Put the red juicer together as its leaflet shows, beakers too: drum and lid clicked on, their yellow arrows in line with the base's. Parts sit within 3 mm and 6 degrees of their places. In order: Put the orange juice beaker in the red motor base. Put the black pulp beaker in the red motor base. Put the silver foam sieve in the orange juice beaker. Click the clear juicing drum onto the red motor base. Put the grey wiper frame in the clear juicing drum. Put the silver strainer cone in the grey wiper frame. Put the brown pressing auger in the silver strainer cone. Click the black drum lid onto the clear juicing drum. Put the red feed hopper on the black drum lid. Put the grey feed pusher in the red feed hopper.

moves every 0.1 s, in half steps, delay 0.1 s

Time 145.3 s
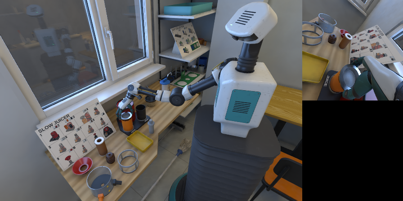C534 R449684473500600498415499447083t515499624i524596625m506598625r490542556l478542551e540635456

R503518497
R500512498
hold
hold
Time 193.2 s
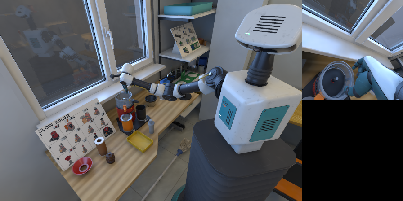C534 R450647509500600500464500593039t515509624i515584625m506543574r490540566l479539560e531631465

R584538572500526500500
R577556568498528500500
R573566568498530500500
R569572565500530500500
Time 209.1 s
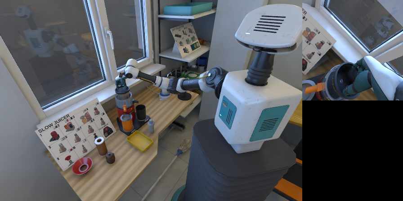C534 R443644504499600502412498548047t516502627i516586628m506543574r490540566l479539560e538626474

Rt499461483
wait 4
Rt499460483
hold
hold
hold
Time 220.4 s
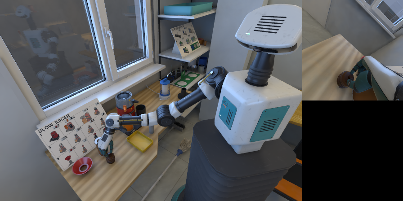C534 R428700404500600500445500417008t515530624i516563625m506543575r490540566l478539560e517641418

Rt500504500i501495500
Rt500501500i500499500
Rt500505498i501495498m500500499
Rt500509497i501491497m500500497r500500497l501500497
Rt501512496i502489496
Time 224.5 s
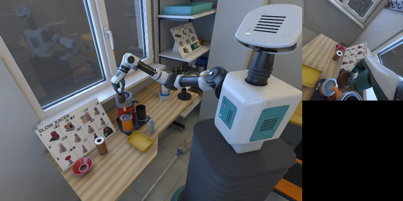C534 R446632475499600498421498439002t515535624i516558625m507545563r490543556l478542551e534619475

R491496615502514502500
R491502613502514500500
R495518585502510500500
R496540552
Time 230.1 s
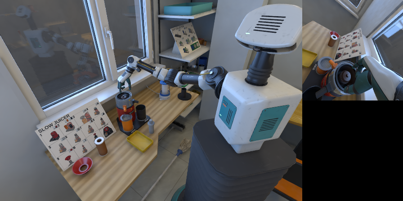C534 R449647504499600499415499448056t514504626i517592627m504558611r490540566l479539560e535614479

Rm502526501
Rm501511499
hold
hold
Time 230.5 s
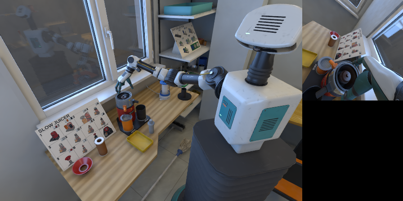C534 R449647504499600499415499448096t515488623i523603625m506606625r490540566l479539560e535614479

hold
B500499497
B498497488
B496494474
B494491460
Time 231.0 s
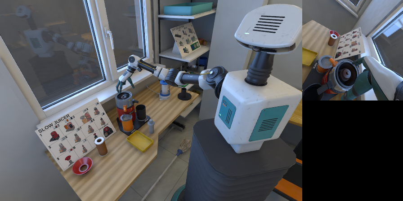C534 R452647508499600499414499450096t515488623i523603625m506607625r490540566l479539560e537614480

B493488447
B491486437
B490485429
B489483423
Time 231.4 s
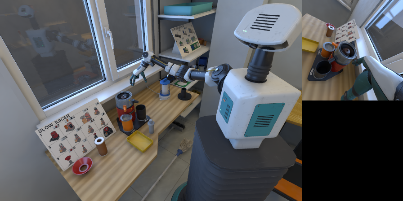C534 R478647534499600499407499464096t515488623i523603625m506607625r490540566l479539560e555614491

B489483421
B489483422
B489484426
B490485431
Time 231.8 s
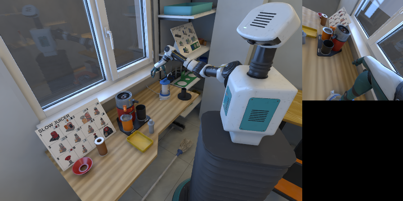C534 R521647562499600500401499485096t515488623i523603625m506607625r490540566l479539560e586614504

B491486438
B493489450
B495492462
B497495477
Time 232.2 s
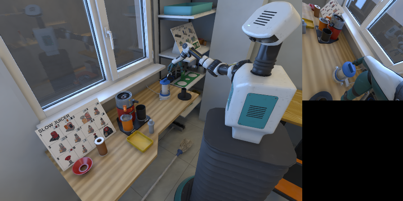C534 R556647577498600500400498502096t515488623i523603625m506607625r490540566l479539560e613614508

hold
hold
hold
hold
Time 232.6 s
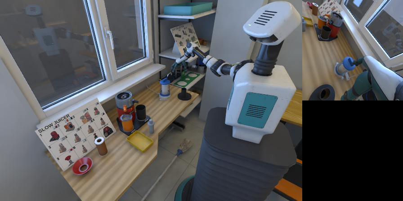C534 R562647578499600500400499505096t515488623i523603625m506607625r490540566l479539560e619614509

hold
hold
hold
hold
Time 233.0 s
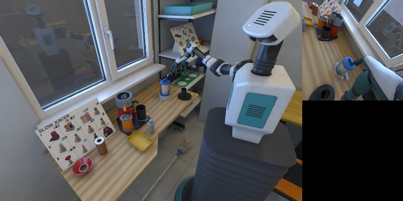C534 R562647579499600500400499505096t515488623i523603625m506607625r490540566l479539560e619614509

R503502495t500502501i501500500m500499500
R517528489500502500500t500516501i500489500m500488500
R532558485500506500500t500511501m500488500
R547584482500508500500t500511500i500491499m500488500
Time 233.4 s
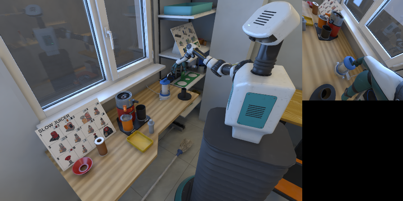C534 R563651578499600500400499505086t515496624i523595626m506599625r490540566l479539560e621615508

R551598481500510500500t500505500m500495500
R547608482500510498500i500497500m500495500
R538610484500508498500t500497499i500499500m500499500
R521602488500506500500t500501500i500496500m500495500r500500499l500500499
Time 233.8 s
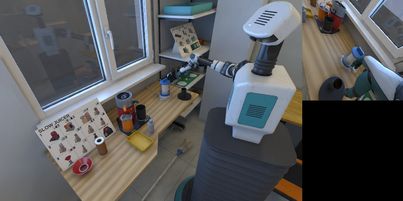C534 R573670575500600500401500512071t515503625i524589625m506590625r490540566l479539560e636617506

R510584494500506500500i500499500m500498500r499500500l500499500
R501550496t500504500i500499500l500500499
Rt500502500i500501500l500500501
hold
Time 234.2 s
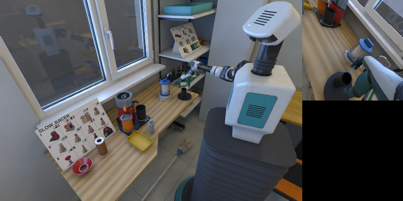C534 R575685575500600500401500515067t515505625i524587625m506588625r490540566l479539559e635624503

hold
hold
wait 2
R498496498
hold
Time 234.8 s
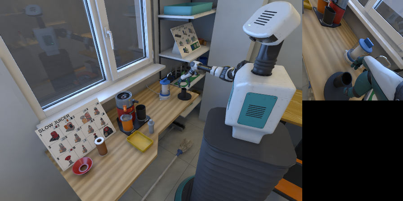C534 R575685575500600500401500515067t515506625i524588625m506588625r490540566l479539560e635624503

R498496498
hold
hold
hold
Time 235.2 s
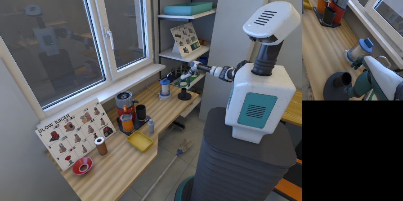C534 R574685575500600500401500515067t515506625i524588625m506588625r490540566l479539560e634624503

R501512496
R501528496t500503500i500495500m500495500
R501540494
R501540496t500503500i500495500m500495500
R501540494t500503500i500497500m500497500
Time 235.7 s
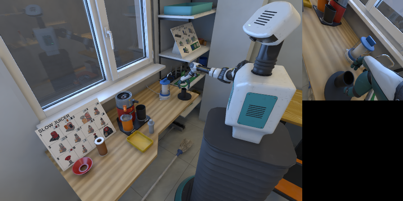C534 R574690575500600500401500515061t515508625i524584625m506584625r490540566l479539560e631627502

R501536494t500503500
R501522494t500503500
Rt500504500i500497500m500497500r500500499l500500499
Rt500501500i501500500m501500500r501500500
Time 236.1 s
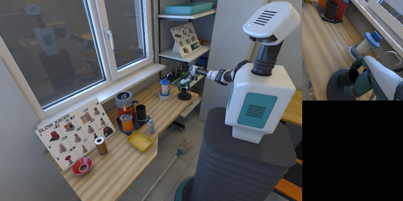C534 R575698575500600500401500515055t515511625i524581625m506582625r490540566l479539560e626629501

Rt500505500i500497500m500497500r500500499
Ri500495500m500495500r500501500l501500500
Rt500504500
Rt500504500i500495500m500495500
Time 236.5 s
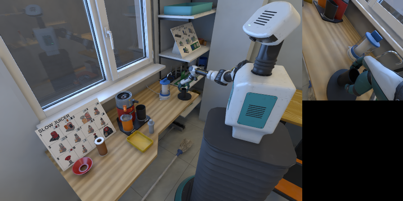C534 R575698575500600500401500515046t515516625i524577625m506577625r490540566l479539559e626629501

Rt499500500i500499500m500495500
Rt500506499i500497499m500498499
Rt501515497i499494499m500495498r500500497l500500498
Rt502524495i499490498m500491497
R499494496i499489498m500489497r500500497l501500497
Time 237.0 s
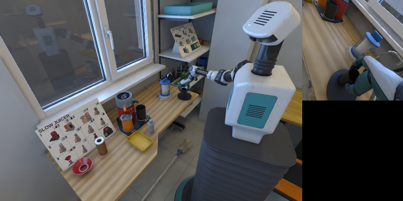C534 R575698575500600500401500515042t515518624i524575625m506575625r490541564l479539558e626629501

Rt501523495i499487498m500488497r500500497
Rl501501498
Ri498488498r500500497l500500498
Rl500500498
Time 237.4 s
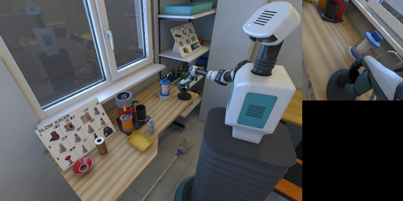C534 R574698575500600500401500515041t515518624i524574625m506574625r490540561l479540555e626629501

Rr500501497l500500498
R501484496
R501462496t502524495r500501498l500501498
R500440498502506498500
R498428502500516498500r500501498
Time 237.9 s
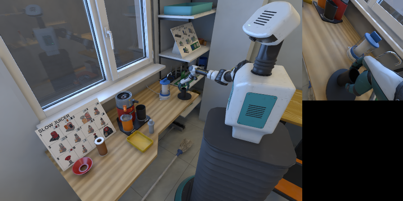C534 R574696575500600500401500515041t515518624i524574625m506574625r490541558l479540553e628629501

R489424504500526500500
R484424509500530502500r499501499l500501499
R482434508500534500500
R486448507500536500500
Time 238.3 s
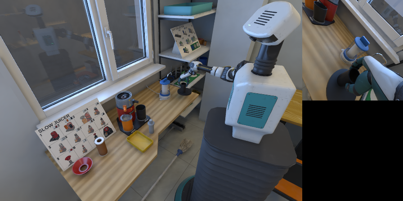C534 R573682576500600500404500529041t515518625i524574625m506574625r490542556l478541551e637624503

R487456505500540500500
R488458506500540500500
R486456507502542500500
R486454507502542500500
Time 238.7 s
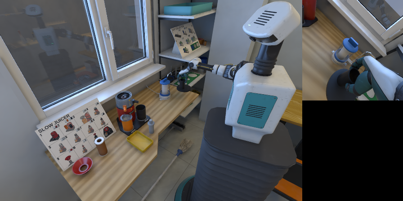C534 R570674578500600500414500552041t515518625i524574625m506574625r490542556l478542551e640621503

R486452507500542500500
R486450507500542500500
R484448509500542500500
R482446508500540500500
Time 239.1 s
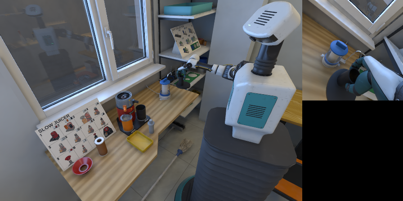C534 R567665580500600500432500574041t515518625i524574625m506574625r490542556l478542551e639622503

R481442510500540500500
R483442511500540500500
R481442510500542498500
R481442510500542498500
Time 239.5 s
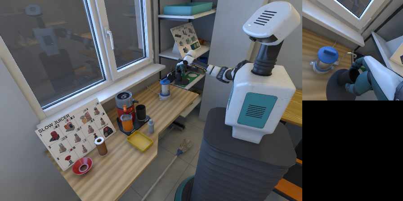C534 R564655583500600500455500589041t515518625i524574625m506574625r490542556l478542551e628626503

R481442510500542498500
R483442511500540500500t503523494r500501500
R482440508500540500500
R482440508500542500500
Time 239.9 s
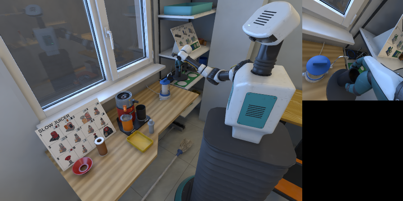C534 R560645585500600500481500598041t515518625i524574625m506574625r490543556l478542551e611627502

R482440508500542498500
R483442511500540498500
R484444509502538498500
R486450507502532498500
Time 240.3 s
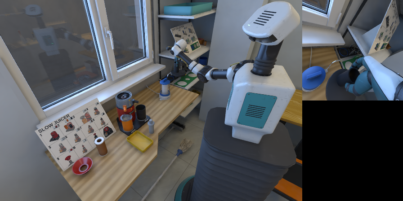C534 R557634588500600499509501600040t516518624i524574625m506574625r490543556l478542551e593620501

R491464504500524498500
R498480500
hold
R503496497502500500500
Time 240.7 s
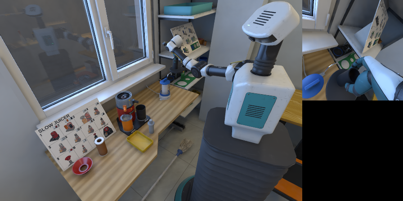C534 R554627589500600499526501597040t516518624i524574625m506574625r490543556l478542551e583611500

hold
hold
Rt500523495 B500500501
B503504507
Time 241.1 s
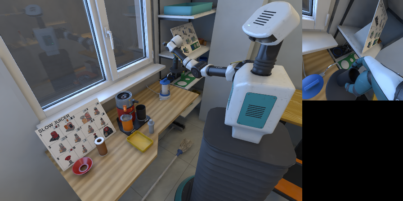C534 R554627589500600500526500597040t516518624i524574625m506574625r490543556l478542551e583612500

B509512520
B516521536
B522528550
B527535561
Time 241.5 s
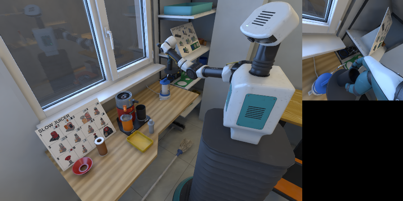C534 R541627585499600500521500598041t515518624i524574625m506574625r490543556l478542551e573612497

B531540569
B533544574
B533545577
B531544575
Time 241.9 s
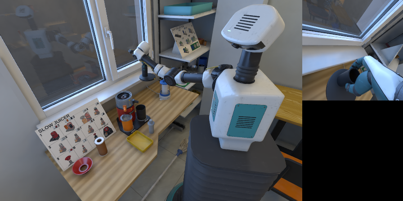C534 R478627554500600500499500600041t515518624i524574625m506574625r490543556l478542551e535612479

B530541571
B527536562
B523530553
B517522539
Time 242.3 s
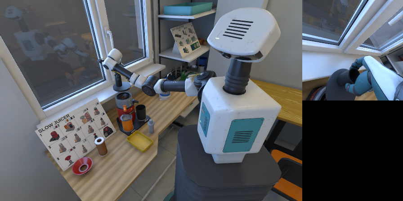C534 R431627516500600500480500598041t515518624i524574625m506574625r490543556l478542551e501612453

B510513524
hold
hold
hold
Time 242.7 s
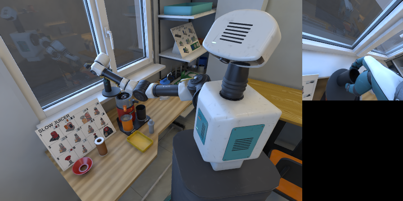C534 R419627503500600500474500597041t515518624i524574625m506574625r490543556l478542551e489612441

hold
hold
Rt503523494
hold
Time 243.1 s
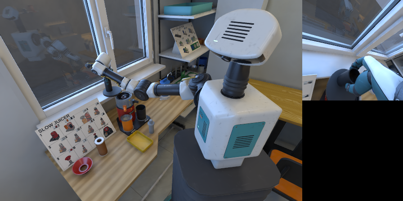C534 R419627503500600500474500597041t515518624i524574625m506574625r490543556l478542551e489612441

hold
hold
hold
hold
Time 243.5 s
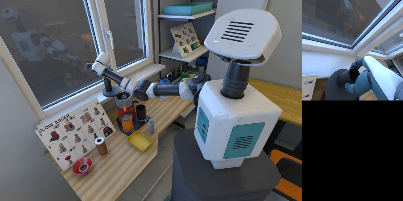C534 R419627503500600500474500597040t516518624i524574625m506574625r490543556l478542551e489612441

R520496500500510500500
R542498505500520500500t501523495
R567500511502532500500
R577500513502536500500
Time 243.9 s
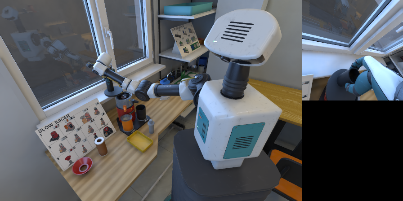C534 R423628504500600500482500598041t516518624i524574625m506574625r490543556l478542551e490613442

R577500511500538500500
R570504508500536498500
R547520502499530496500
R527532500499520494500
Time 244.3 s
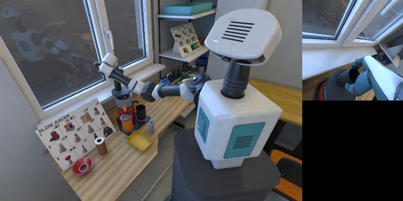C534 R437629507500600501507499600041t516518624i524574625m506574625r490543556l478542551e497620448

R511528498499510496500
hold
hold
hold
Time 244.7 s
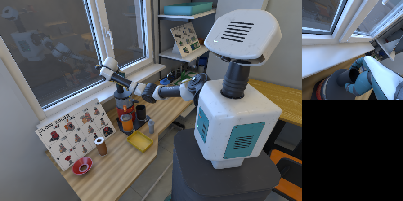C534 R439634507502600501513499599041t516518624i524574625m506574625r490543556l478542551e499622448

hold
R502504498500502500500
R500516498
R500522498500502498500t500523495
R502520498
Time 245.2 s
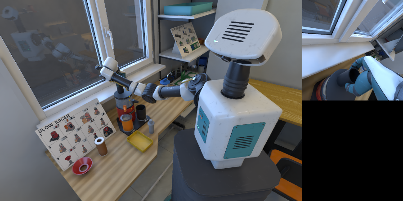C534 R439635507502600501514499599041t516518624i524574625m506574625r490543556l478542551e499622447

hold
hold
R505498497
hold
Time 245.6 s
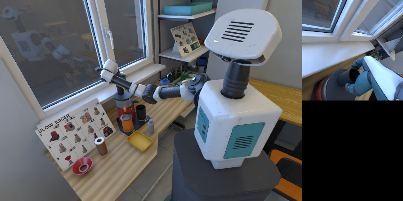C534 R439638507503600501515499599041t515518624i524574625m506574625r490543556l478542551e499623447

hold
R503508497t501525494i499487497m499487496
R503516497t501526494
R503526497i498487497
R503532497m500487496
R502532498t502526494
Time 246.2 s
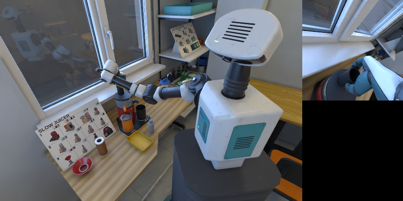C534 R439639507502600502515498599040t515518624i525574625m506574625r490543556l478542551e500624447

R503528497
R503516497
R503504497
R503492497
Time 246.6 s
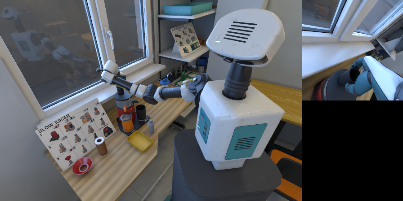C534 R439639507502600502514498599040t516518624i524574625m506573624r490543556l478542551e500624447

R503484497
R505484497
hold
R505486495
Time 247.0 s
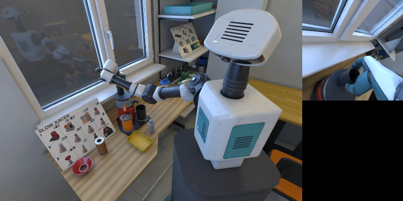C534 R439639507504600500514499599040t515518624i524573625m506573625r490543556l478542551e499623447

hold
hold
R505492497t501514498i499493499m500494498
R505494497t500499500i500499500m500499500
R505496497t500498500i500502500m500502500
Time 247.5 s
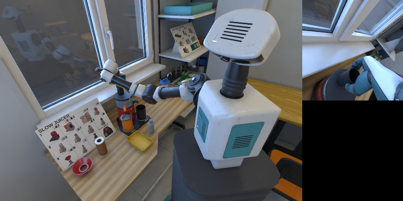C534 R439639507503600501514499599041t515518625i524574625m506574625r490543556l478542551e500623447

Rt500496500i500504500m500504500
Rt500491500i500510500m500510500r500499502l500499501
Rt500489500i499513500m500512500r500500504l501497503
Rt500493500i499508500m500508500r500499504l501498505
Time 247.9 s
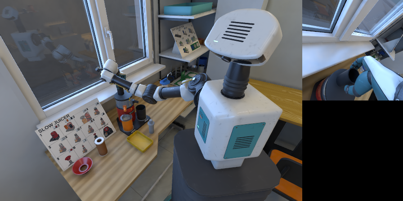C534 R439638507503600501515499599052t516512625i524580625m506579625r490543557l478541551e500623447

hold
Rr500497504l500500502
R503498497t500501500r500498504l500500502
hold
